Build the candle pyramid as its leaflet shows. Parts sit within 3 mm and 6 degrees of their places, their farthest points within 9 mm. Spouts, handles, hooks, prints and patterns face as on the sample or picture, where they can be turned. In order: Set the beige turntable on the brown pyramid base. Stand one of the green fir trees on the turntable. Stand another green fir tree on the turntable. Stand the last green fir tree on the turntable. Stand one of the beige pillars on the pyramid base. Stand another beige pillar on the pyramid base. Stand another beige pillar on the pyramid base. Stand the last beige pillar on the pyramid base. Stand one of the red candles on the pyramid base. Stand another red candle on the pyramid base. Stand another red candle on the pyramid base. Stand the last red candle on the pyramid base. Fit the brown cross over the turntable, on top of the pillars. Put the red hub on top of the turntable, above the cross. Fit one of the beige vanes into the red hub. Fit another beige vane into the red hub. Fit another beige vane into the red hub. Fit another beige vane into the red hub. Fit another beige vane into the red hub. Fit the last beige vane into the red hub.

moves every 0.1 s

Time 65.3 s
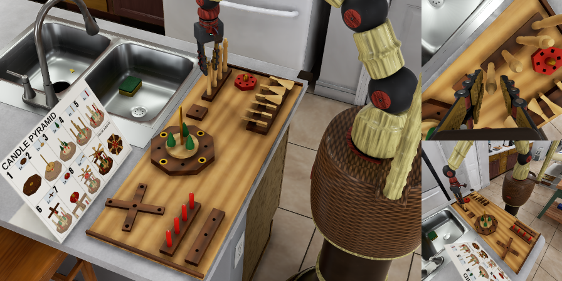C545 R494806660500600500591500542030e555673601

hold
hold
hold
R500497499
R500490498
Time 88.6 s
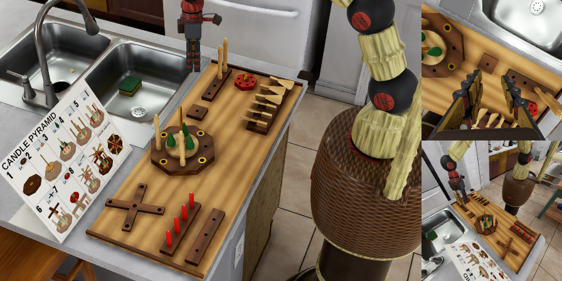C545 R482787643498600499489501599034e554663588

R528500548501489499500
R527499549501489500500
R527500548501489500500
R526500547501489500500
R525502543501490500500
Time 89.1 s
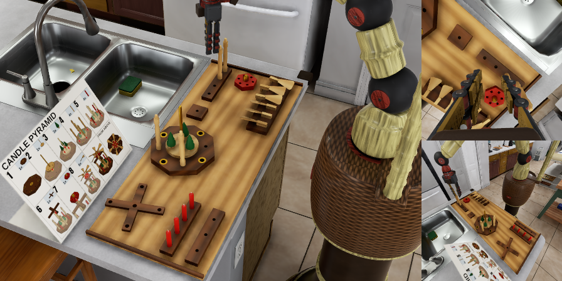C545 R497788670499600499469500595034e560668602

R522504538501491500500
R516507527501493500500
R509507515502495500500
R504504504
hold
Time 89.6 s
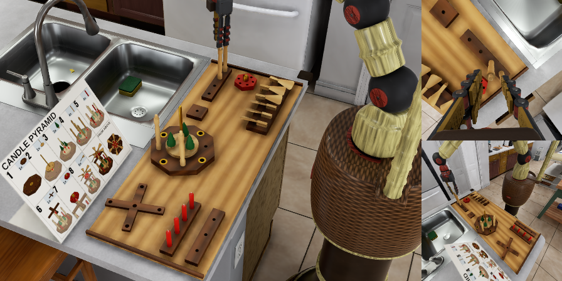C545 R504792683499600500458500591034e562673609

R501498498
R501498499500500500500
hold
R501500499
R502505499
